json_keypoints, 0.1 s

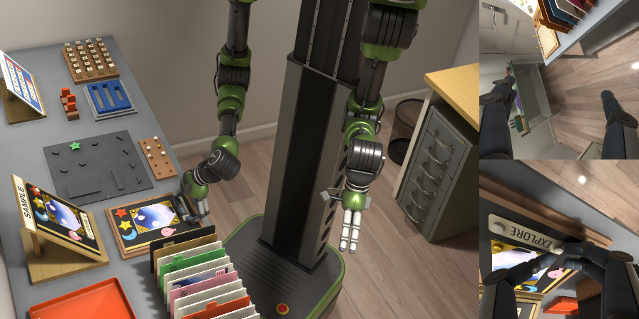R 430 -112 16, 30 0 -95, -6 100 -2, 11, tips 0 -14 129, 12 15 131, -12 13 131. L 404 374 240, 69 32 -65, -59 -28 -76, 126, tips 0 75 145, 12 -74 147, -12 -74 147. Base. Camera 1414 688 1434, -62 -40 -68, -60 80 8
{"right": {"points": [393.1, -112.3, 129.9, 430.5, -127.5, 15.9, 428.8, -96.6, 15.4], "thumb": [0.0, -14.4, 129.1], "index": [11.5, 14.5, 131.3], "middle": [-11.5, 12.9, 130.6]}, "left": {"points": [321.4, 336.0, 317.7, 361.1, 354.0, 184.2, 447.2, 394.3, 295.1], "thumb": [0.0, 75.2, 145.4], "index": [11.5, -74.1, 146.5], "middle": [-11.5, -74.1, 146.5]}, "base": [0.0, 0.0, 0.000]}

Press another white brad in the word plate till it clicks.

{"right": {"points": [398.1, -111.7, 133.8, 430.5, -128.0, 18.2, 428.6, -95.9, 17.7], "thumb": [0.0, -15.3, 129.0], "index": [11.5, 14.1, 130.3], "middle": [-11.5, 13.3, 130.6]}, "left": {"points": [321.3, 336.1, 317.6, 361.2, 354.0, 184.1, 447.2, 394.3, 295.1]}, "base": [0.0, 0.1, 0.000]}
